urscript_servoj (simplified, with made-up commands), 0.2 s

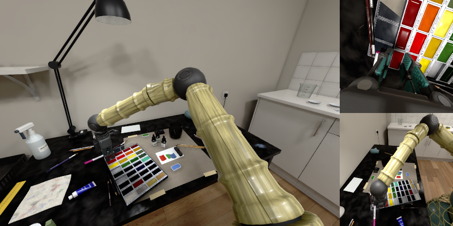R joints 121 5 52 88 -59 -61 -46, 772 135 36, 9 -2 -100, -92 -38 -7, 29. Torso joints 428. Base. Camera 138 -30 560, 86 -29 -42, -32 -95 0
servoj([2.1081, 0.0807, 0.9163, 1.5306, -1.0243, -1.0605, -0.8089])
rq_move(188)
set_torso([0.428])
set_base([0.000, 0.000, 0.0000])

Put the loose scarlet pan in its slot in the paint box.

servoj([2.1069, 0.0813, 0.9158, 1.5296, -1.0240, -1.0601, -0.8104])
rq_move(165)
set_base([0.000, 0.000, -0.0001])
